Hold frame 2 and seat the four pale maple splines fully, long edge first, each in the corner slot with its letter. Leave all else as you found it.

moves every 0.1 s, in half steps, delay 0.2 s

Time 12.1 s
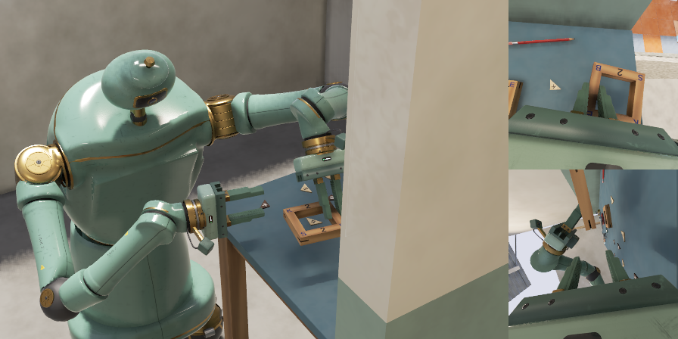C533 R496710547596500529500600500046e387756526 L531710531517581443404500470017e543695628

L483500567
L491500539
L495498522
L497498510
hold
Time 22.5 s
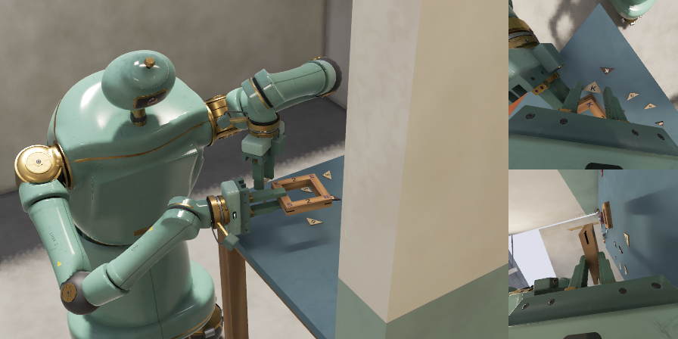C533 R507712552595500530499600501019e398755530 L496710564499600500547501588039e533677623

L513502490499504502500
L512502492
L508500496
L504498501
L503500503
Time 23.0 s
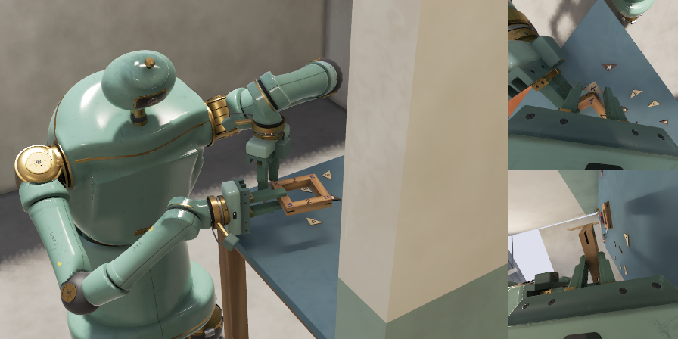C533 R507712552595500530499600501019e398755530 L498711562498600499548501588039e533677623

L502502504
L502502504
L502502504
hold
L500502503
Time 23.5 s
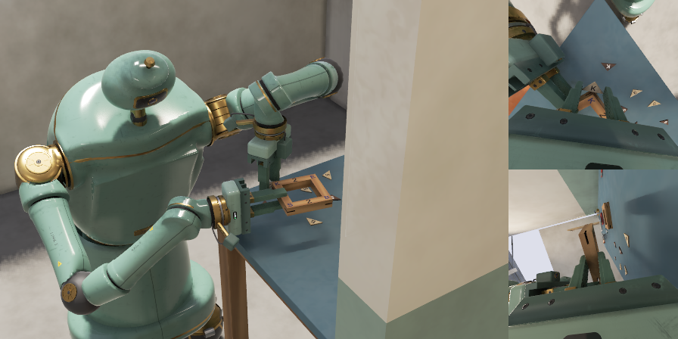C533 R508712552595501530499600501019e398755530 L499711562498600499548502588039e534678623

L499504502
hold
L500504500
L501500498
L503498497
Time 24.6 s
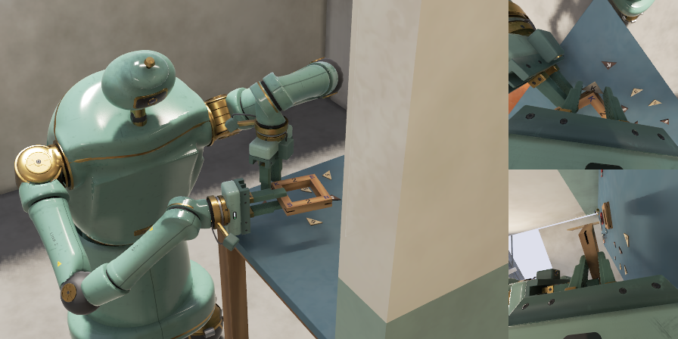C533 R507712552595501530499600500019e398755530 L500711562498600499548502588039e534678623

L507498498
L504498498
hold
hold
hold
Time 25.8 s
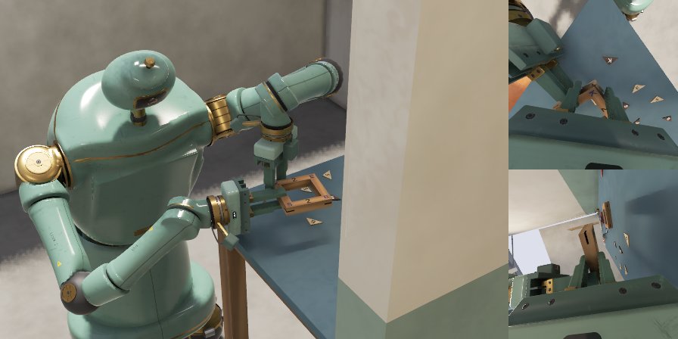C533 R507712552595500530499600501019e398755530 L502711561498600499549502587043e534678623

hold
L495490503
L489480507
L484464507
L486452514497498497504
L505458535488490493500
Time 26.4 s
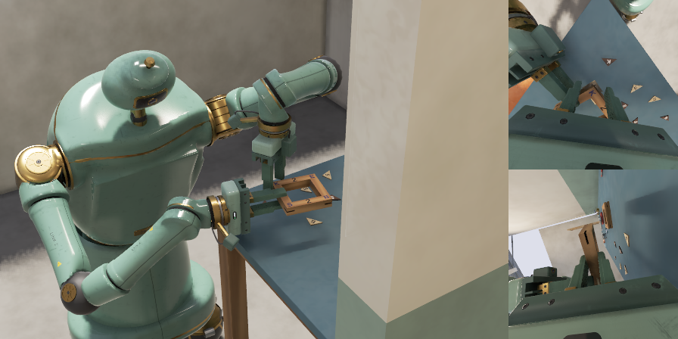C533 R507712552595500530499600501019e398755530 L501709561498600499549502587043e533677623

L527470559477482486500e531512563
L543484564470482483500e542532572
L551496558469482482500e542542574
L555508559470480483500e540550580
L561520564472478487500e539564585
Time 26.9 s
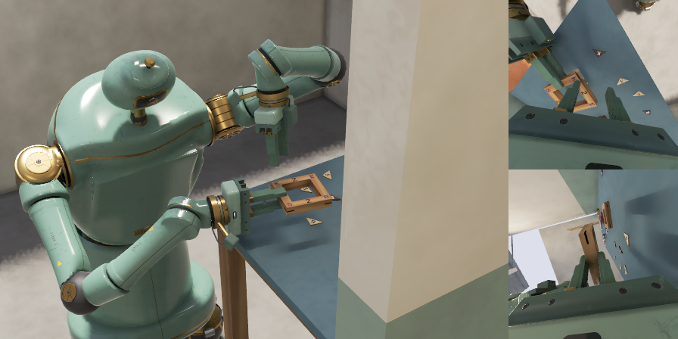C533 R507712552595501530499600501019e398755530 L505701572508599485540511591047e537677635

L566536568484476497500e532568587
L566548568499476507500
L556554560514478514500
L550556552526478522500
L544554544532480524500
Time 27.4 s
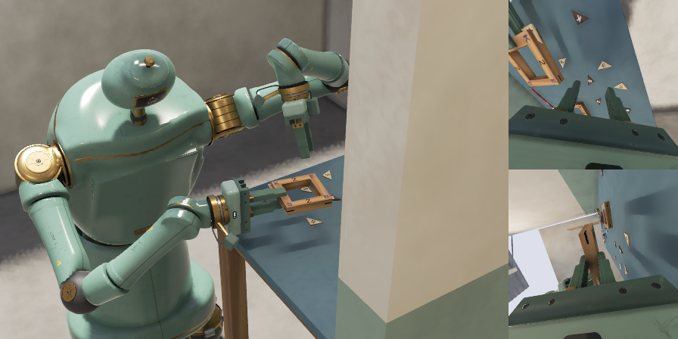C533 R507712552595500530499600501019e397755530 L523709590518594471520525595047e546693658

L538550542530482523500
L529546534526484516500
L519538524518488510500
L513528513510492506500
L505516507
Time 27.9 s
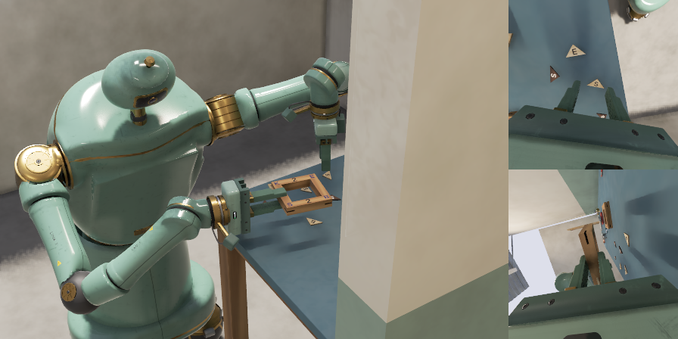C533 R507712552595501530499600501019e397755530 L533722600503600495502505600047e547700665

L500506503500498500500
hold
hold
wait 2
L502512501
L502526501500498500500
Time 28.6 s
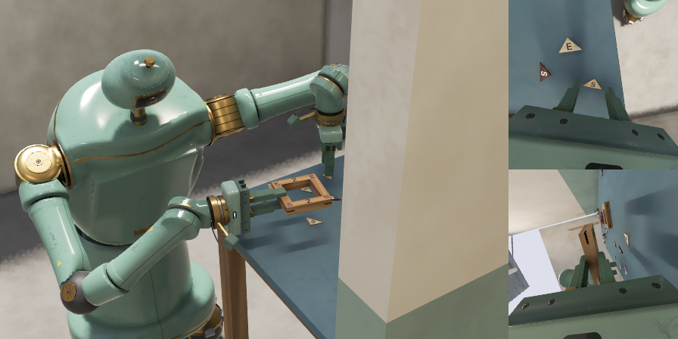C533 R507712552595500530499600501019e397755530 L535727601500600500497500600047e547702666

L502526501
L500516500
L499508502
L499506502
hold
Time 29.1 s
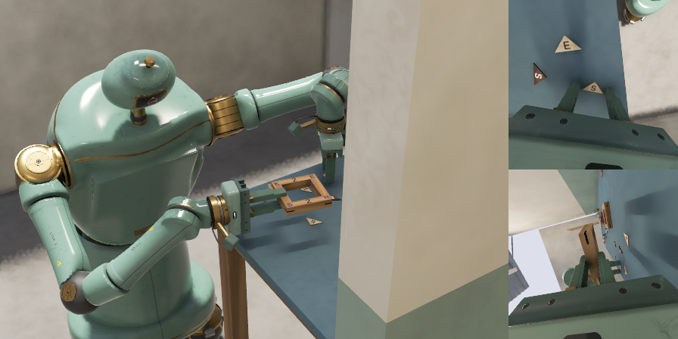C533 R507712552595500530499600501019e397755530 L536732601500600500496500600047e547704667

hold
hold
L499504502501500498481
hold
hold
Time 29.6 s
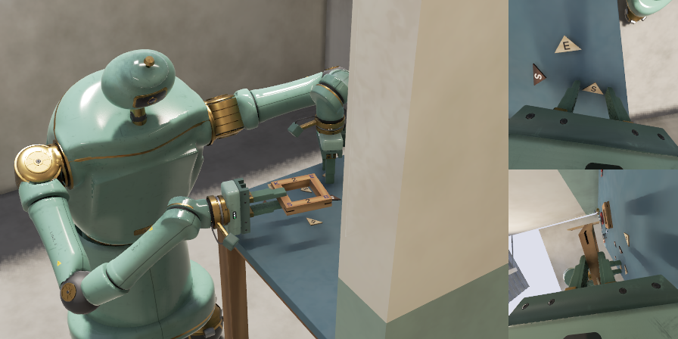C533 R507712552595500530499600501019e397755530 L536732601500600499496501600046e547704668

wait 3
L491482495497492497500
L483460486491486495500
L469444472479480490500
L458438460469476487500
L452442455466476487500
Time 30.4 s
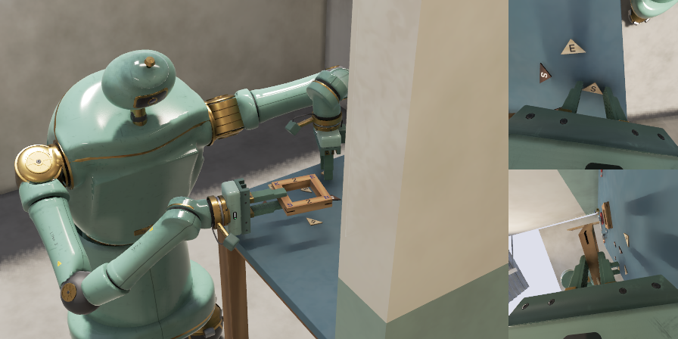C533 R507712552595500530499600501019e397755530 L534728600503600496491504600039e547703666

L452448455466476487500
L452450452465476489500
L448448446462476489500
L445448438465476495500
L446448431470474501500
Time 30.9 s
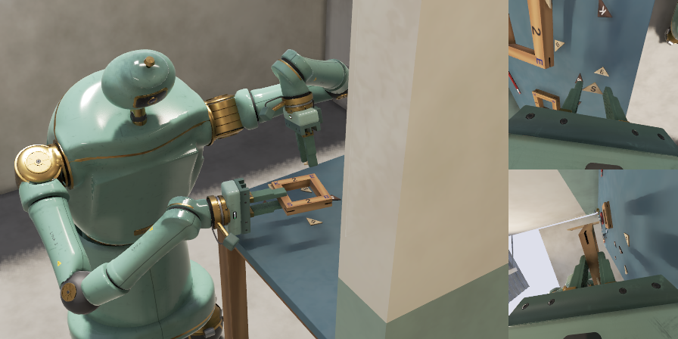C533 R507712552595500530499600501019e397755530 L522713588519593470471535589039e547697657

L452450421479472506500
L458456416488474511500
L467464412499474517500
L475472411509474523500
L484480413516476524500
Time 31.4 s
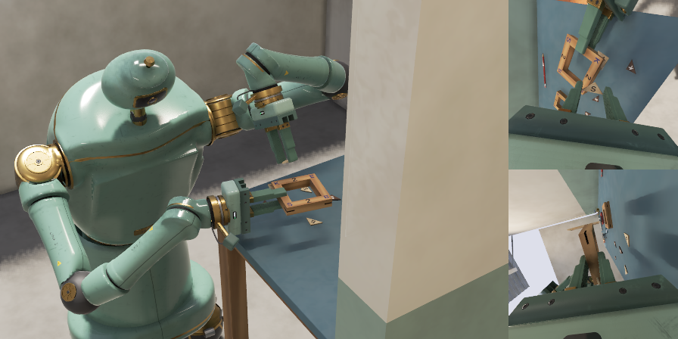C533 R507712552595500530499600501019e397755530 L508700568526586456451551570039e542686636

L491486417521478525500
L497496422523478522500
L500510425526476522500
L503534434526476522500
L505552450526476522500
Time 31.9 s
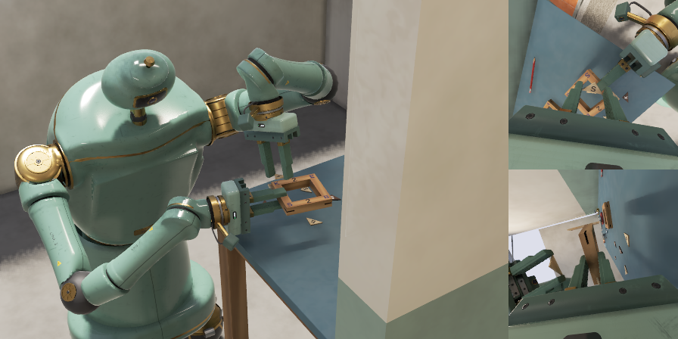C533 R507712552595500530499600501019e397755530 L504695545514596476427526563039e528677613

L507558472521478515500
L506552492514484509500
L505534504506490505500
L503518505503494503500
L500506503
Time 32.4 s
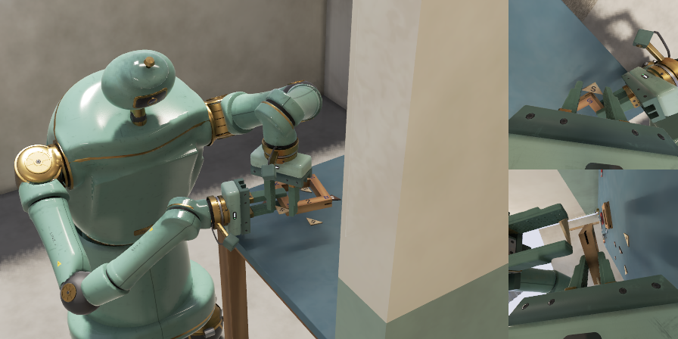C533 R507712552595500530499600501019e397755530 L504708534500600499413501549039e519681600

hold
hold
hold
hold
R499498502 L505500509499498502500
L510500516
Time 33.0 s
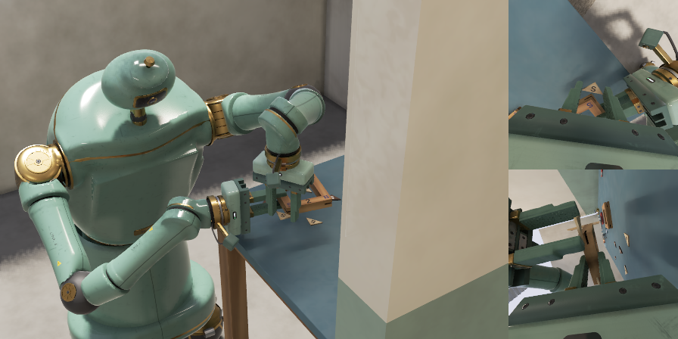C533 R507712552595500530499600501019e397755530 L505710534499600500412499547039e520683600

L508500515499498502500
L502500510
hold
L499500504
L499502504
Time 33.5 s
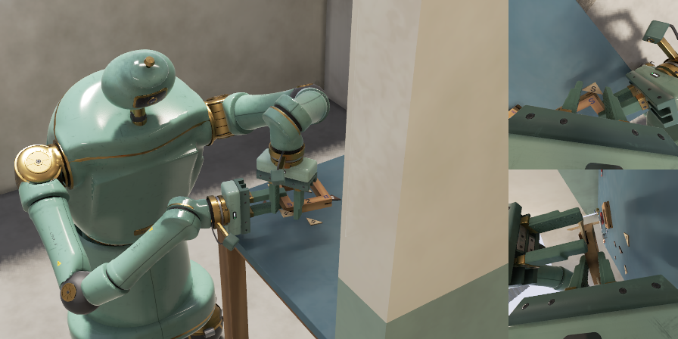C533 R507712552595500530499600501019e397755530 L506711537498600499411499546039e523684602

L496502505
hold
L496502505
hold
L500504503
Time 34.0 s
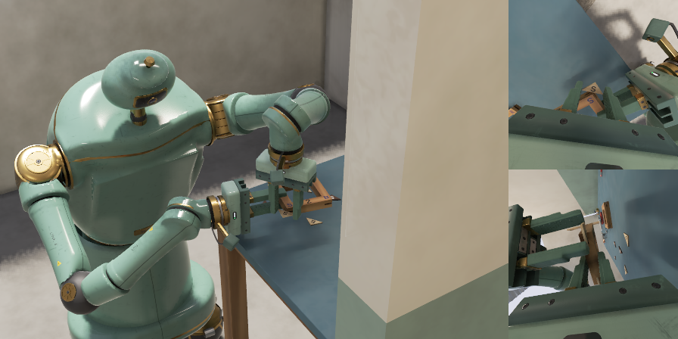C533 R507712552595501530499600501019e397755530 L506711537498600499411499546039e524684602

hold
hold
L502500504
L503498505
hold
hold
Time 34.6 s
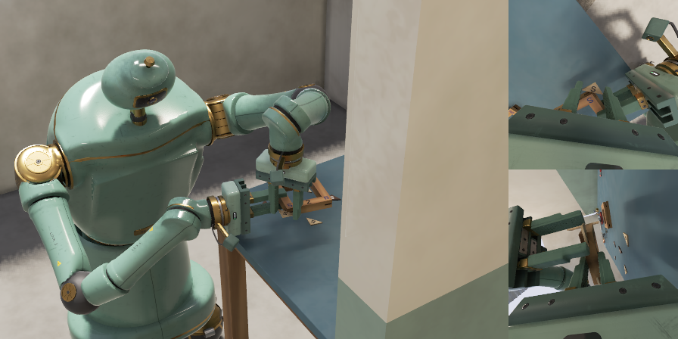C533 R507712552595501530499600502019e397755530 L506711537498600499411499546039e524684603

hold
L502498507500500500506
L505498512
L505498512
L504498508
hold
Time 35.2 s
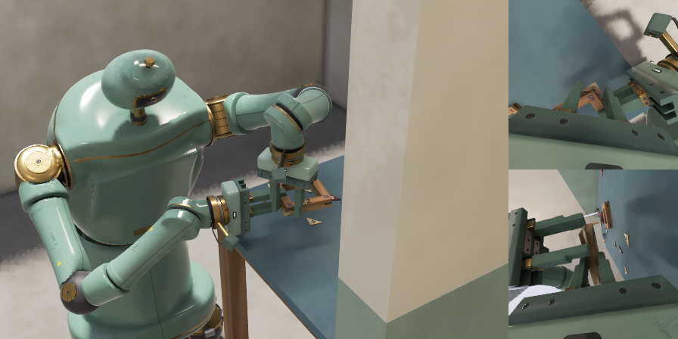C533 R507712552595500530499600501019e397755530 L507711539498600499411499546039e525684604

L502498504
hold
hold
hold
L500498503501500498510
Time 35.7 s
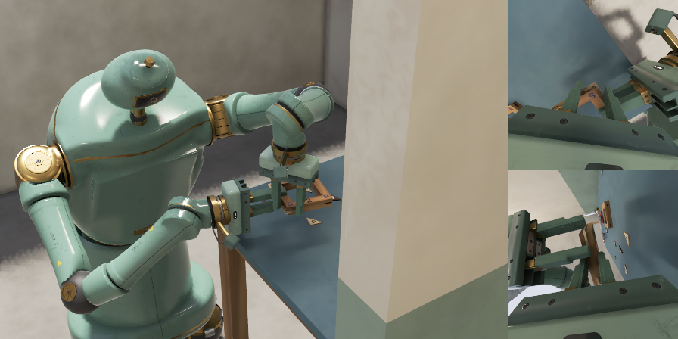C533 R508712553595500531499600501019e398755530 L508711540498600499411499546039e526684605

L500498503501500498504
hold
hold
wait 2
L497490497
L495480493
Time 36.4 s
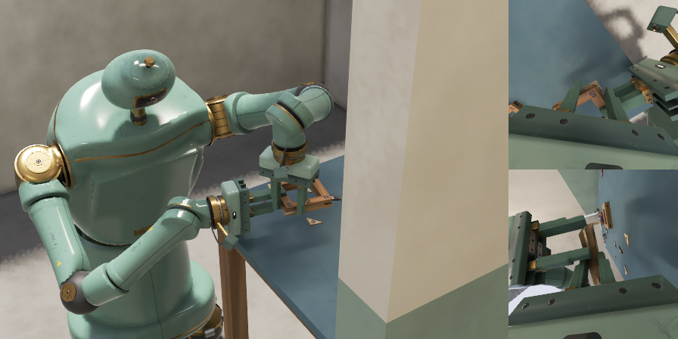C533 R507712552595500530499600501019e397755530 L508711540498600500411499546043e526684605

L492464488
L495448488498500499504
L518434500491500495500
L547428516481500489500e509472536
R496500499 L568432534473502485500e537484559
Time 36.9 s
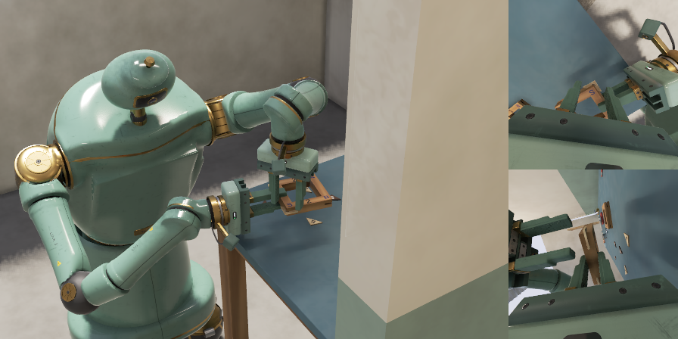C533 R507712552595500530499600501019e397755530 L507706538498600500411499546043e520679603

R491502492 L576444543472502484500e551496574
R486504488 L582470548475502487500e559514576
R483508486 L585498551481502489500
R482510485 L580532548
R480508483 L572556545503500500500
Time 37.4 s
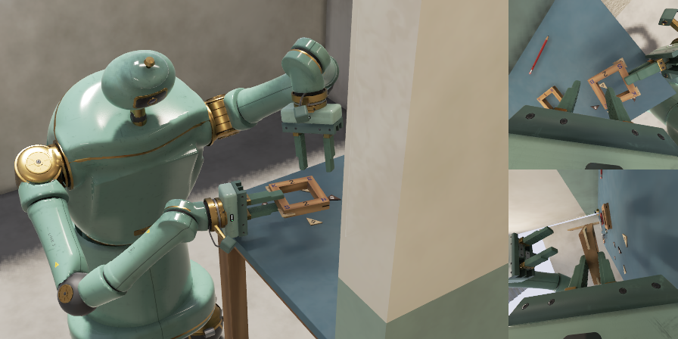C533 R506712551595500530499600501019e395756529 L522689545509597479412518545047e530676618

R480506483 L563572540513500506500
R479508482 L554582535522502511500
R480508483 L539590525528502513500
R481510482 L523592516531500513500
R481508482e477502494 L497570503525500511500
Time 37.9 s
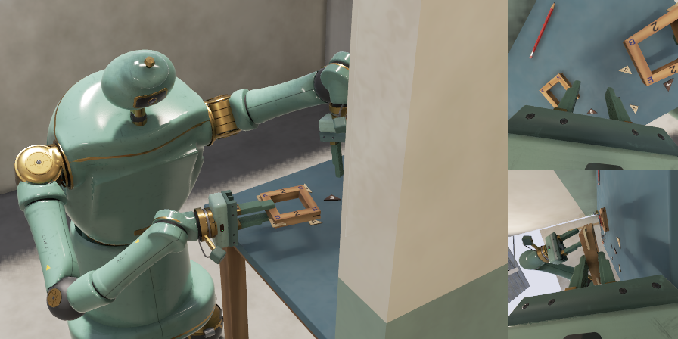C533 R500715546595500530499600501019e389758528 L544705557508598481413516547047e541686630

R480506483e475502492 L476542491515500507500
R479506485 L475518489
R480508483 L484506492503500500500
R480508483
R480508483
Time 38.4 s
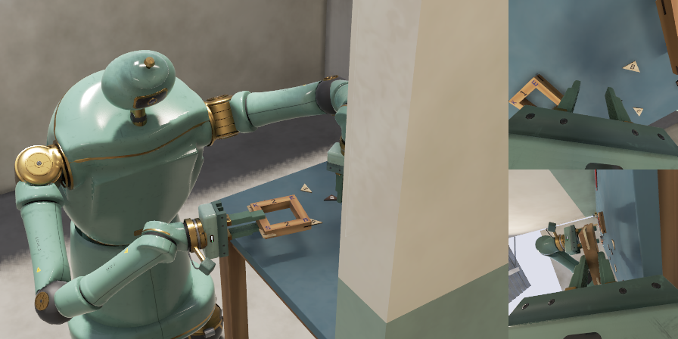C533 R496718541595500530499600501019e383759527 L544721557500600499412500548047e541691625

R485506487 L499498502
R489504491
hold
hold
hold
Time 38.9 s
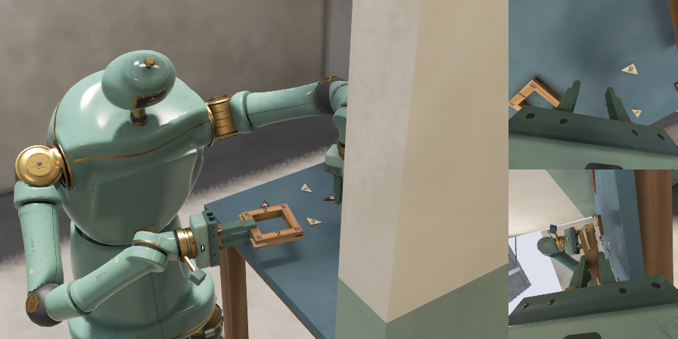C533 R491720537595501530499600501019e379760527 L543721556500600500413500548047e540691624

L477500502
L452504501
L429508501
L419512500499500502500
L429518501
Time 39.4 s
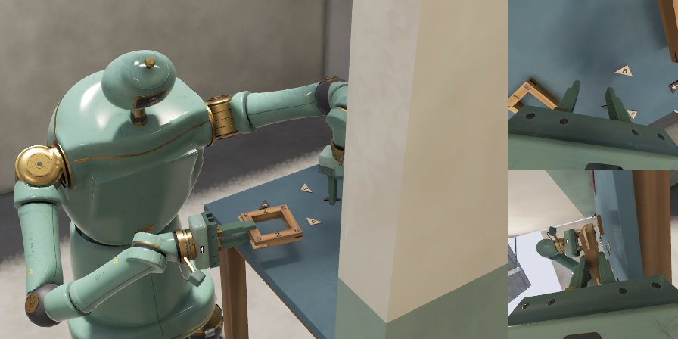C533 R491720537595501530499600501019e379760527 L538722556500600500413500548047e541691624

R499498502 L452520501e505528491
L473518501e504522493
L489512501
L496504502
hold
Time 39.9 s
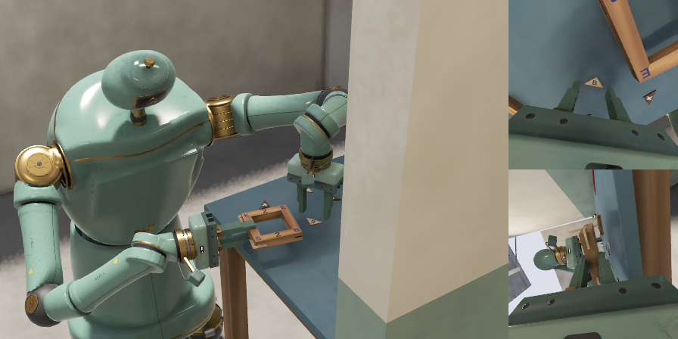C533 R491720537595501530499600501019e378760527 L523727556500600500412500548047e541696622

hold
hold
hold
L499510502
L497518500
L500520500
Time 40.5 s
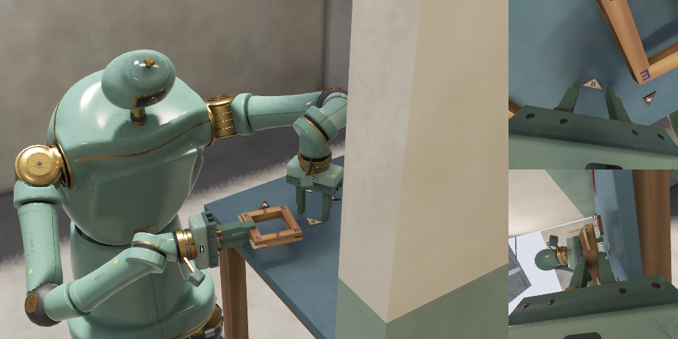C533 R491720537595501530499600501019e378760527 L523727556500600500412500548047e542697622

L499516502
L499510502
L499504502
hold
L499504502500500500481
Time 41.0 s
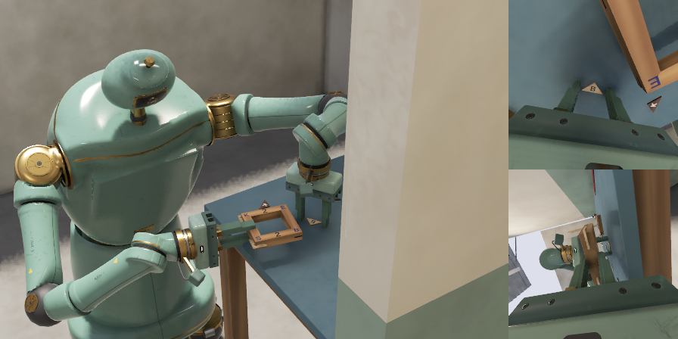C533 R491720537595501530499600501019e378760527 L522732556500600500412500548047e542700622

hold
hold
hold
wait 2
L506484492494476498500
L517466480488450495500
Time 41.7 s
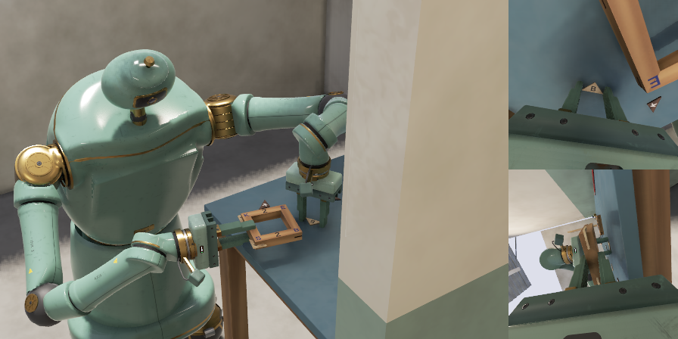C533 R491720537595501530499600501019e378760527 L522732556499600499412500548039e543700622

L532458459475428495500
L546464439468412494500
L541472420475402502500
L519476412485398511500
R497498500 L480478418503398515500e435464412
